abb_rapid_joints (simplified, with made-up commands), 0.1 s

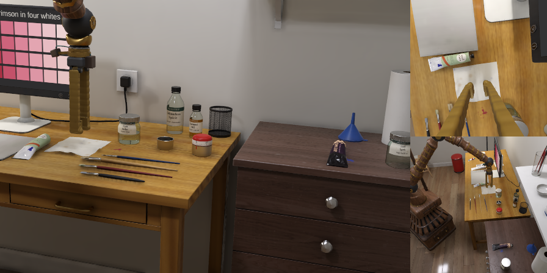R joints -48 37 96 0 49 91, 621 658 67, -1 -1 -100, 69 73 -1, 31. Camera 124 -919 490, 50 82 -26, 86 -51 5
MoveAbsJ [-47.6,36.5,95.7,0.0,48.5,91.0], v10, fine, tool0;
g_MoveTo 30.7;

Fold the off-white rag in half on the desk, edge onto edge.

MoveAbsJ [-47.6,37.7,93.0,-0.3,49.2,92.5], v200, fine, tool0;
